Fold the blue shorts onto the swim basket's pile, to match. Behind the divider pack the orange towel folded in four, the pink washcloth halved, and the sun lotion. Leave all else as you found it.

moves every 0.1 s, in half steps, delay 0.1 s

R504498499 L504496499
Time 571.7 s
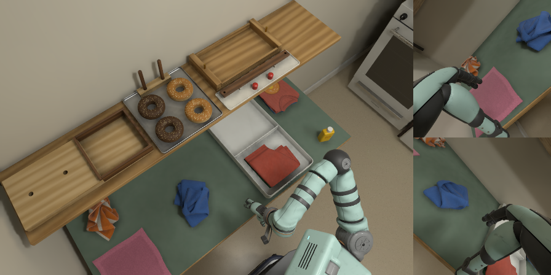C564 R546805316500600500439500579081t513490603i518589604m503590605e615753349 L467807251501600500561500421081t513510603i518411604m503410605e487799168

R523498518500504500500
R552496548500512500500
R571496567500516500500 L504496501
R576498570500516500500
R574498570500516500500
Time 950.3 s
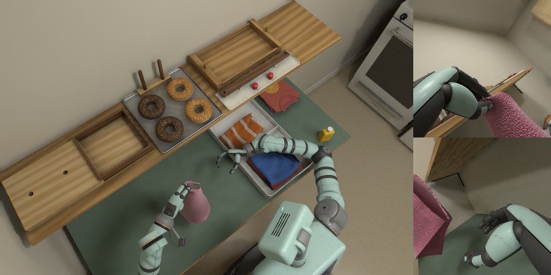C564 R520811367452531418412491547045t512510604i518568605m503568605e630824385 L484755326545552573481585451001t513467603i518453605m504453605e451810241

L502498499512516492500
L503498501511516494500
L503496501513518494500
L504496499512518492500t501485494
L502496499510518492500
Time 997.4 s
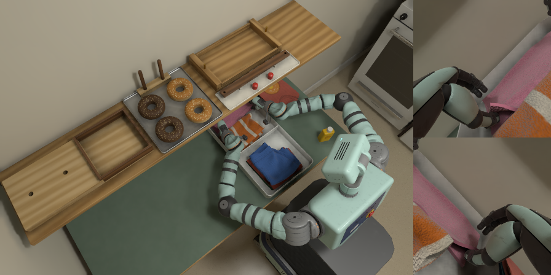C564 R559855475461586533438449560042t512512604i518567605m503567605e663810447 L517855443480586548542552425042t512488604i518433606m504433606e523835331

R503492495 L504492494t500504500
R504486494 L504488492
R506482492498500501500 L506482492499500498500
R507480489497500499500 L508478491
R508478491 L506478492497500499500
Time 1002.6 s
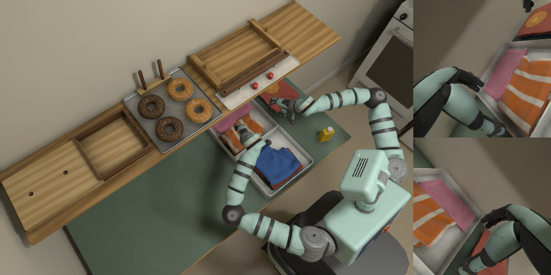C564 R585820443491599510433486573076t513495604i518584605m503584605e680776430 L540820409495599512533513406070t513502604i518419606m504420606e526805315

R535496491499488498500t500499500i500501500m501501500
R561498486497476499500t500498500i500502500m501502500
R573498486497470497500
R576500488496468495500i500502500m500502500
R574500488497470497500t500499500
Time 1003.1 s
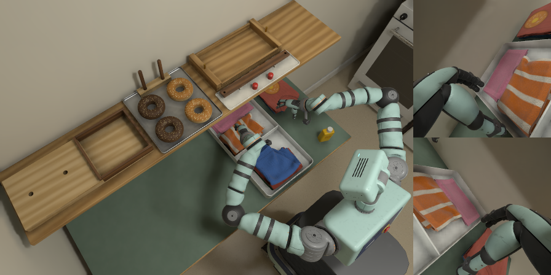C564 R600820440491599507419489557081t513493604i518586605m504586605e698778430 L541819409495599513533513406070t513502604i518419606m504420606e526805315

R573498486497470497500t500499500i500501500m500502500
R573498486496468495500
R573498486496468495500t500499500
R570502483497470497500
R569506479497470497500
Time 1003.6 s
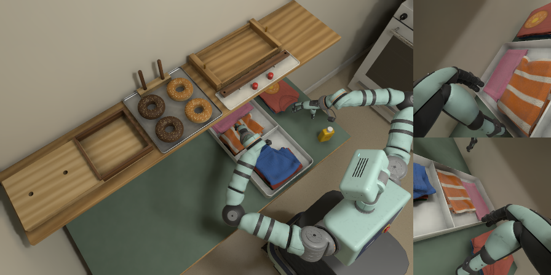C564 R620820437493600503405492531081t512491604i518587605m504587605e719779424 L541819409495599513533513406070t513502604i518419606m504420606e526805315

R569508479499470496500
R569508479499470496500
R568506477499470496500
R566506478499470496500
R568506477499470496500
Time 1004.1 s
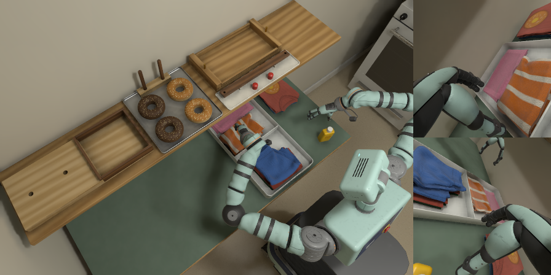C564 R639823432495600501400495504081t512491604i518587605m504587605e735779414 L541819409495599513533513406070t513502604i518419606m504420606e526805315

R563506479499472498500
R540502487499484498500
hold
hold
hold
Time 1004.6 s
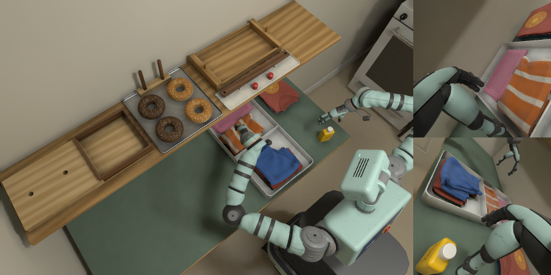C564 R648824430496600500400496491081t512491604i518587605m504587605e741778408 L541819409495599512533513406070t513502604i518419606m504420606e526805315

hold
hold
R506508494500494500500
R511518490500490500500
R513520489500490500500
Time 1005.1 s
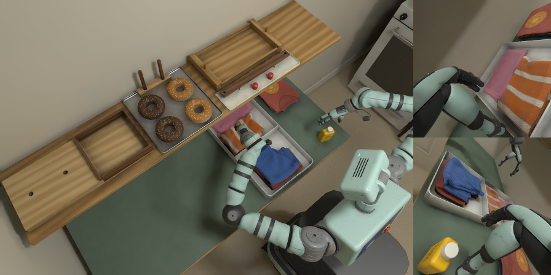C564 R649827429496600500401496487081t512491604i518587605m504587605e741778408 L541819409495599512533513406070t513502604i518419606m504420606e526805315

R513518489500490500500
R513518489500490500500
R511520490499492498500t500501500m500499500
R508526493499494498500i500499500
R504534494t500502500i500498500m500498500
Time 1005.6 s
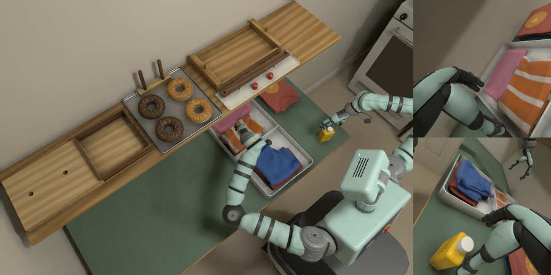C564 R652834427497600499402497479081t512491604i518587605m504587605e742778407 L541819409495599512533513406070t513502604i518419606m504420606e526805315

R503536495t500505502i500497501
R503534497t500501501i500499500m500498500
R501528497t500502501i500497501
R501520497t500506501i500493501m500497500
R501516496t500501500i500500499m500498500
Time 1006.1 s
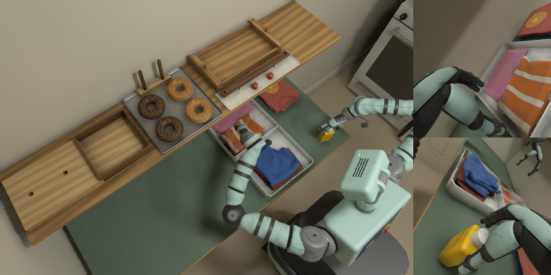C564 R652843427497600499402497479074t513496605i518580607m504584605e741779408 L541819409495599512533513406070t513502604i518419606m504420606e526805315

R499516496t500502501i500504499
R499516498t500504501i500504499m500498500
R501514497t500506501i500501499m500497500
R501506497t500507501i500499500
Rt500496499i500507498m500499500
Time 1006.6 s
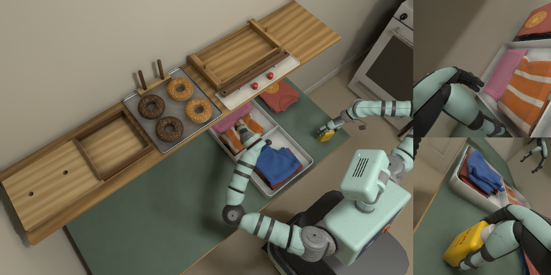C564 R652847427497600499402497479066t513501606i518579607m504581605e741780409 L541819409495599512533513406070t513502604i518419606m504420606e526805315

Rt500499500i500503499m500498500
Rt500506501i500499500m500496500
R499498498t501514501i500493501m500494500
hold
hold
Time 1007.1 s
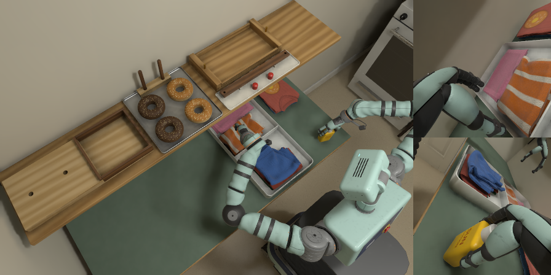C564 R652847427497600499402497479058t513505607i518577608m504576605e740780410 L541819409495599512533513406070t513502604i518419606m504420606e526805315

Ri500496500m500498500
Rt500509499m500498500
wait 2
Rt501511500i500496499m500498500
Rt502512500
hold
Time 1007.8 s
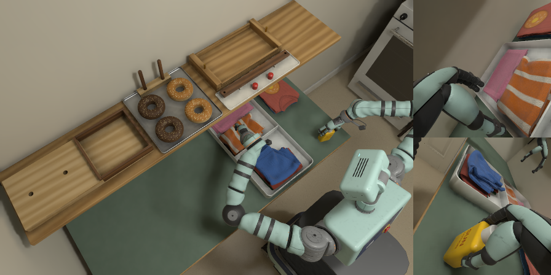C564 R652847427497600499402497479054t512506606i518574608m504573605e740780410 L541819409495599512533513406070t513502604i518419606m504420606e526805315

Rt501511499i500497499m500496500
Ri500495500m500494500
hold
Rt500510499i500493500m500492499
Rt500511498i500493499
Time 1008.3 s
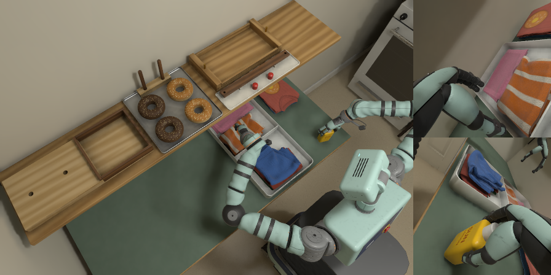C564 R652847427497600499402497479051t513509605i518573607m504573605e740780410 L541819409495599512533513406070t513502604i518419606m504420606e526805315

R499496498t499512498
Rt499513498m500492499
R499496498t500516498i500492499m500491499
hold
hold
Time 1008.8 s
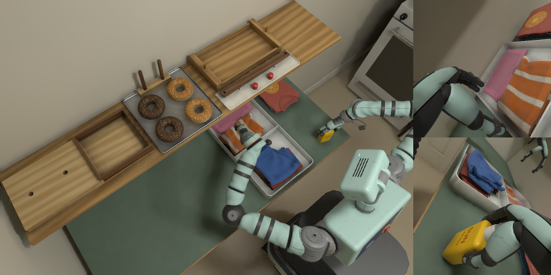C564 R652848427497600499402497479050t513508605i518571606m504572605e740780410 L541819409495599512533513406070t513502604i518419606m504420606e526805315

R499484498
R499470498
R497464499501502502500
R496464499
R485458505500508500500
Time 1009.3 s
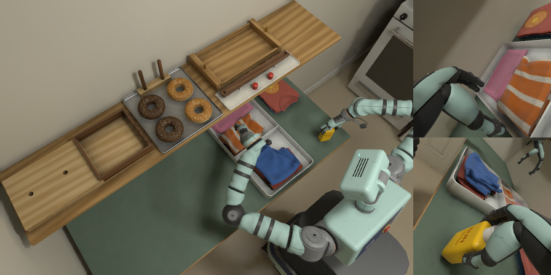C564 R652842427496600499402496479050t513508605i518571605m504571605e741779408 L541819409495599512533513406070t513502604i518419606m504420606e526805315

R475452513500514500500
R470450516500516500500
R467452515500518500500
R459466516500520500500
R451480518501522502500
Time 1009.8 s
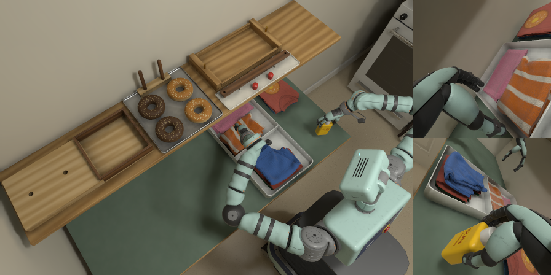C564 R644830431497600499400497493050t513508605i518571605m504571605e737780413 L541819409495599512533513406070t513502604i518419606m504420606e526805315

R446488520501524502500e458504537
R446488520502524499500e453500537
R445488518502524499500
R445490518501524502500
R446488520501524502500
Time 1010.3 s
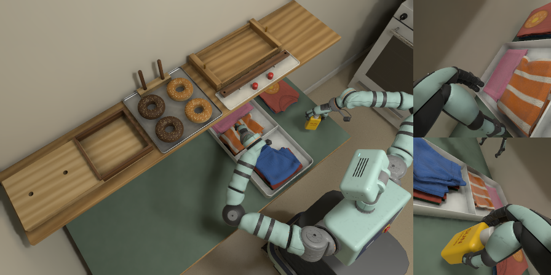C564 R629828437497600500401497516050t513508605i518571605m504571605e724780422 L541820409495599512533513406070t513502604i518419606m504420606e526805315

R446490520502524499500i499492500m500491498
R443494519502524499500
R441496518501524502500
R441498519501524502500
R441498519502524499500
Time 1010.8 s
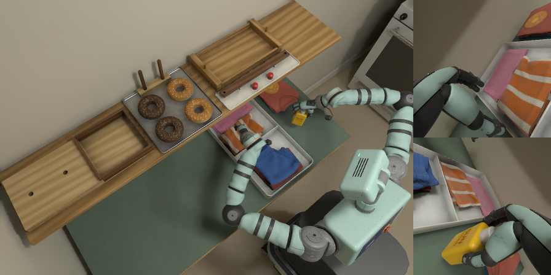C564 R613827443496600500408497538050t513508605i517571606m503571605e708781429 L540819409495599512533513406070t513502604i518419606m504420606e526805315

R441498519502524499500
R439498518503524501500e424496512
R439498518503524501500e425494508
R441498519502524499500
R441498519500526500500
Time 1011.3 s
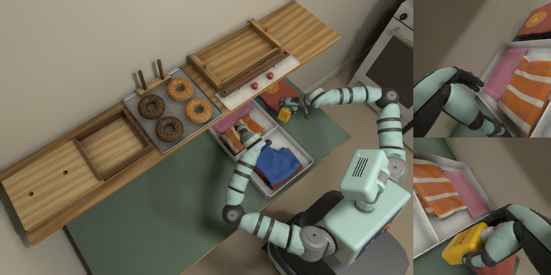C564 R595827449497600502419497559050t513508605i517571606m503571605e689780431 L540820409495599512533513406070t513502604i518419606m504420606e526805315

R441498519501524502500
R446502520503522501500
R450506521502520499500t499517498
R451508518502518499500
R455510517502516499500
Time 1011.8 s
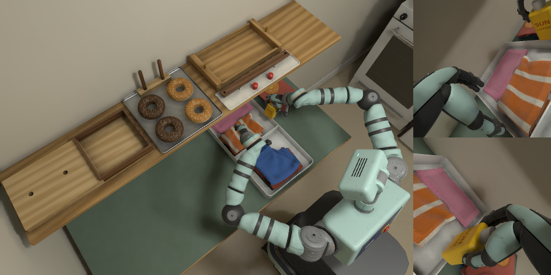C564 R580828454498600502433497575050t512508605i517571606m503571605e670781429 L540819409495599512533513407070t513502604i518419606m504420606e526805315

R470512512501510502500
R487512506501504502500
R495512504502502499500
R494512502502502499500
R496506501
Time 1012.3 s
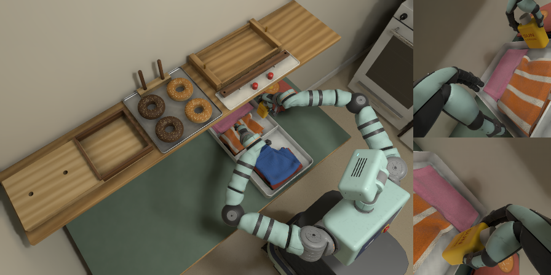C564 R573832457498600503439497579050t512508605i517571606m503571605e663784428 L540819409495599513533513406070t513502604i518419606m504420606e526805315

hold
hold
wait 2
R503496497
R506496498
hold
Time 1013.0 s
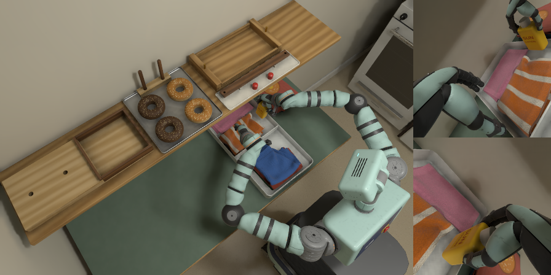C564 R572833457498600503439496579050t512508605i517571606m503571605e663784428 L540819409495599513533513406070t513502604i518419606m504420606e526805315

hold
hold
R501508497
R501522497
R501526497
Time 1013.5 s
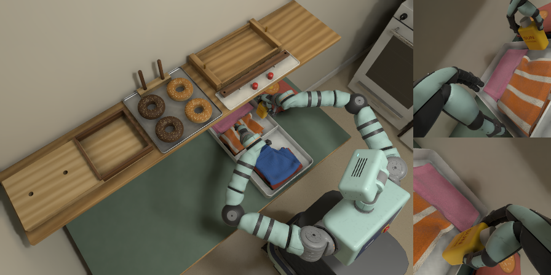C564 R573835457498600503439496579050t512508605i517571606m503571605e663786428 L540819409495599513533513406070t513502604i518419606m504420606e526805315

R501524497
R501524497t501517498m501491498
R501524496
R503518497
R503510497
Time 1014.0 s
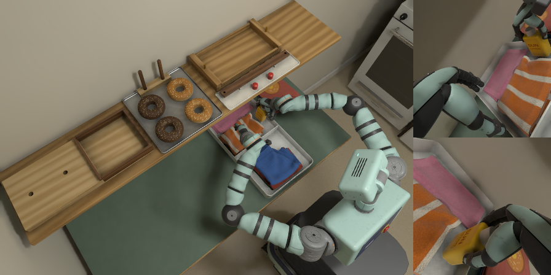C564 R572843457498600503439496579050t512508605i517571606m504571605e662789429 L540819409495599513533513406070t513502604i518419606m504420606e526805315

R501506497
R501506497
R504508499
R504510499
hold
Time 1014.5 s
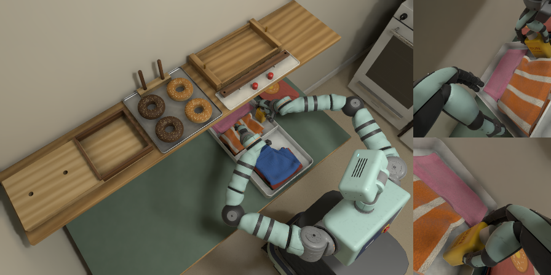C564 R572845457497600503439496579050t513509605i517571606m504571605e662790429 L540819408495599513533513407070t513502604i518419606m504420606e526805315

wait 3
Rt500512499i500493500m500492499
Rt500504500i500498500m500497500
Rt500499500i500501500m500501500
R504504499t500499500i500502500
Ri500501500
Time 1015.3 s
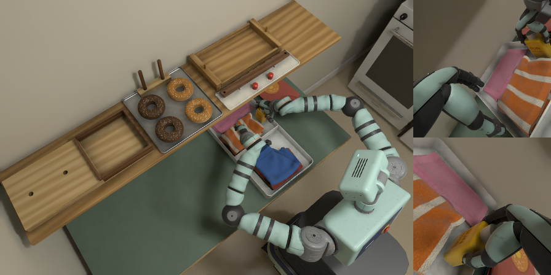C564 R572846457498600503439496579052t513507605i518572606m504572605e662791429 L540820409495599513533513406070t513502604i518419606m504420606e526805316

R504496499t500499500i500501500m500501500
Rt500497500i500503500m500503500
Rm500504500
Rm500503500
Rt500498500i500500499m500501500
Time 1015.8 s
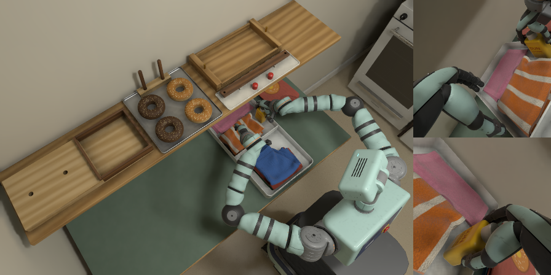C564 R572846457498600503439496579059t513504605i518576606m504576605e662791429 L540819409495599513533513407070t513502604i518419606m504420606e526805315

Rt500496500i500502500m500502501
R501496497
hold
Ri500501500m499501500
Rt500497500i500503500m499503500
hold
R503494497m500502500
Re492496496
R502496499t500497500i500502500m500503500
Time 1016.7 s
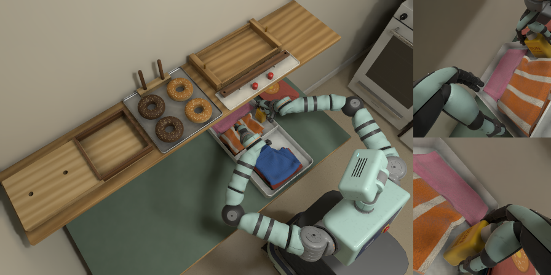C564 R572846457498600503439496579071t513498605i518581606m503581605e662791429 L540819409495599513533513406070t513502604i518419606m504420606e526805315

hold
R501496497t500497500i500503500m500503500
R501482497t500498500i500503500m500503500
R502468499t500497500i500503500m500503500
R504460499t500497499i500502499m500504499
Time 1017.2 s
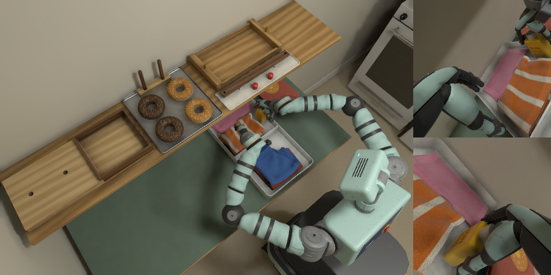C564 R572845457498600503439496579078t512494604i518585606m503584606e662789428 L540820409495599512533513406070t513502604i518419606m504420606e526805315

R503460497t500497499i500502499m500503500
R503458497
R503454497t500499500
R503452497t500498500i500502500m500502500
R503452497
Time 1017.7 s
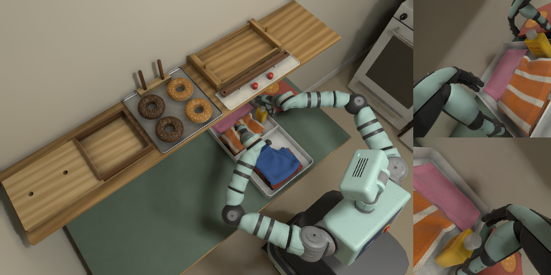C564 R573833457498600503439496579081t512490603i518588604m503588605e663783427 L540819409495599513533513406070t513502604i518419606m504420606e526805315

R506458492m500501500
R509462489
R510462486
R510466486
R508478491
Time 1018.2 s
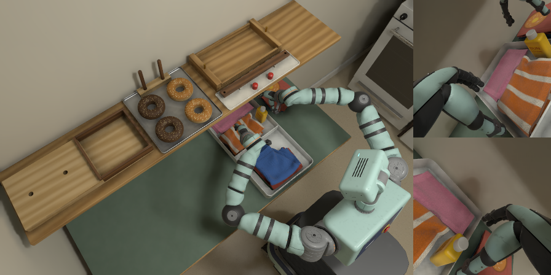C564 R574822455497600503439496579081t512489603i518589604m503590605e665778427 L540819409495599513533513406070t513502604i518419606m504420606e526805315

hold
hold
hold
hold
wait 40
R527486479500496500500 L507488477t500501500i500499500m500498500
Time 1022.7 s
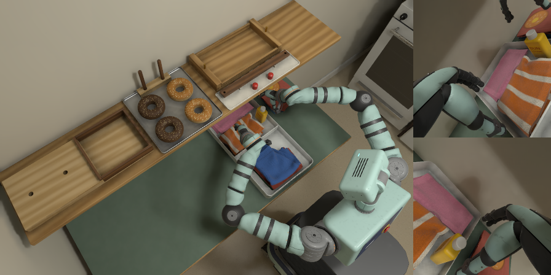C564 R575821454498600503439496579081t512489603i518589604m503590605e665778427 L540819409495599513533513406070t513502604i518419606m504420606e526805315

R552476460501490502500 L512480454500502500500t500502500i500497500m500497500
R562472452501488502500e566478508 L517474444498504501500
R562472452503488501500e561478501 L517474444t500503500i500497500m500497500
R561474455501488502500 L514476447497502499500t500502500i500499500
R559476455500488500500 L512478448t500502500i500498500m500497500
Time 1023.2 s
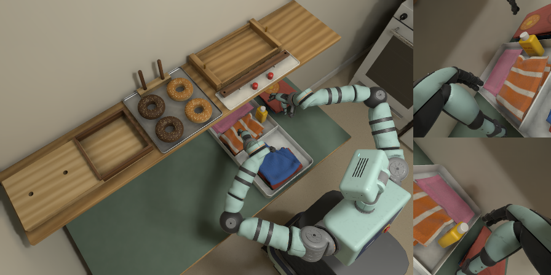C564 R587816445496600504433494574081t512489603i518589604m503590605e680773428 L543815398495599512531513406076t513505604i518416606m503417606e523801307

R559476455500488500500 L512478448497502499500
R561474455500488500500 L514478447497504499500t500502500i500498500m500498500
R560472453501488502500 L516476446
R560472453501488502500 L513476445497502499500t500502499i500498499m500498499
R561474455502488499500 L512476446497504499500
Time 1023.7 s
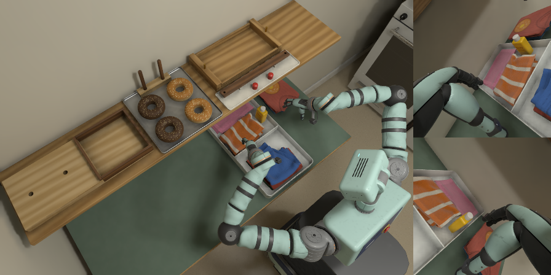C564 R605809433493600505425491565081t512489603i518589604m503590605e702769426 L547809382496599511529512405081t512508604i518415606m503414606e521794293

R559476455502488499500 L512476448t500502500i500496499m500497500
R559476455500490500500 L514476447498502501500
R555476456500490500500 L513478451498502501500
R535484474500492500500 L509486470
Lt500501500
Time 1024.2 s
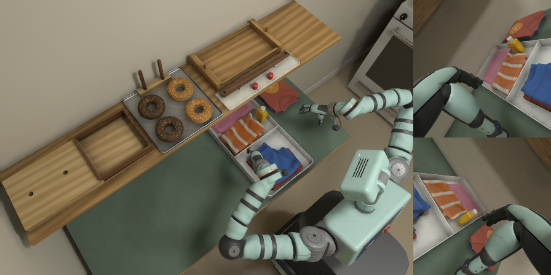C564 R620803422491599506418489557081t512489603i518589604m503590605e716769421 L551803368496599511527511404081t512510603i518412605m503410606e522788282

R502498499
hold
R501496497
hold
R503494495 L503494495
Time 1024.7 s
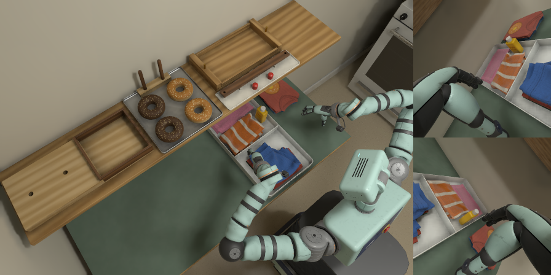C564 R620803421492599506418490556081t512489603i518589604m503590605e716769421 L551803368497599510527511404081t512510603i518412605m503410606e522788282

L503494497
hold
hold
hold
R501496497
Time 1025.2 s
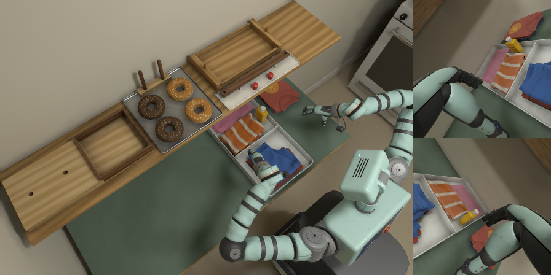C564 R620803421492599506418490556081t512489603i518589604m503590605e716768421 L551803368497599510527511404081t512510603i518412605m503410606e522788282

hold
hold
hold
hold
hold
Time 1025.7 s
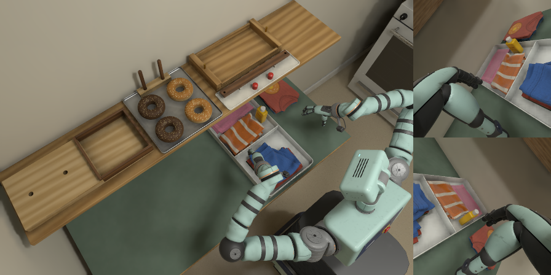C564 R620803421492599506418490556081t512489603i518589604m503590605e716768421 L551803368497599510527511404081t512510603i518412605m503410606e522788282

hold
